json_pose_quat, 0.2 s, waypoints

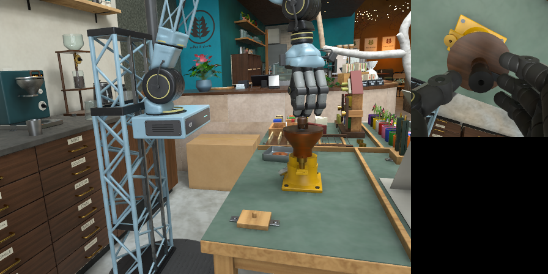R 567 -191 229, 2 -5 -100, 36 -93 5, 47, tips 0 -36 176, 30 33 178, 0 34 178, -30 33 178. Camera 544 -1109 349, -28 94 -21, 96 27 -6
{"arm": {"position": [0.567, -0.191, 0.229], "rotation": [0.024, 0.983, 0.182, 0.004], "gripper": 0.047, "thumb": [0.000, -0.036, 0.176], "index": [0.030, 0.033, 0.178], "middle": [0.000, 0.034, 0.178], "ring": [-0.030, 0.033, 0.178]}}

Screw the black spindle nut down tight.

{"arm": {"position": [0.566, -0.192, 0.228], "rotation": [0.021, 0.934, 0.358, 0.008], "gripper": 0.046, "index": [0.030, 0.033, 0.177], "ring": [-0.030, 0.034, 0.178]}}
